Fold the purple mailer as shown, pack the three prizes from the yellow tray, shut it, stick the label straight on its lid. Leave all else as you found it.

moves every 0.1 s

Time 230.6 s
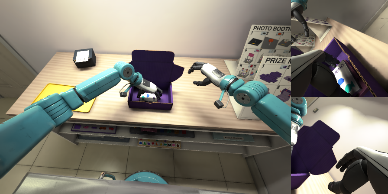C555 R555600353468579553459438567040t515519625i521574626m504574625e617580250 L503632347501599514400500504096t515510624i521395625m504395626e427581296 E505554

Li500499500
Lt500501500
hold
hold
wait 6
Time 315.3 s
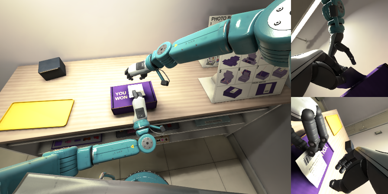C555 R487607358491591541400491497030t515525625i521569625m504569625e560524302 L489615337477542588513591460000t515458623i521448624m504446625e433606264 E505554

R489509501e488509501
R493511501499499499500e494514502 L500500499
R497518500e499519502
R500524498e501522502 L501500500
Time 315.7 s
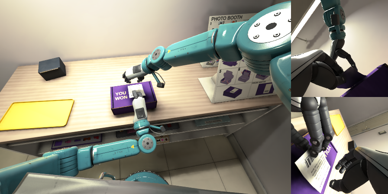C555 R484614358492591540400493496030t515525625i521569625m504569625e556529303 L489615336477542588513591460000t515458623i521448624m504446625e433607264 E505554

R501517499e502516501 L501500500500499500500
R501506500 L500500500
hold
hold
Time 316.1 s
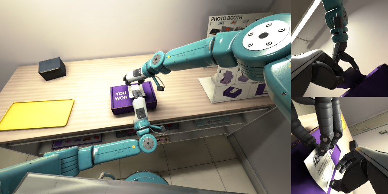C555 R485617358492591540400493496030t515525625i521569625m504569625e557534303 L489615337476542588514591460000t515458623i521448624m504446625e434607264 E505554

R500504500
R500508499
R499511499
R500510500
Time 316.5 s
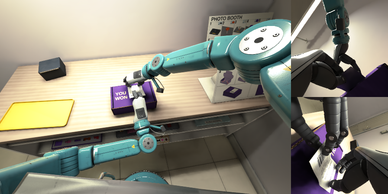C555 R484620358492591540400493496029t513525624i521569625m504569625e556536303 L489615337476542588513591460000t515458624i521448624m504446625e434607264 E505554

Rt501499500
R501507499
Rt504498500
hold
Rt505498501 Lt501492498i500506498
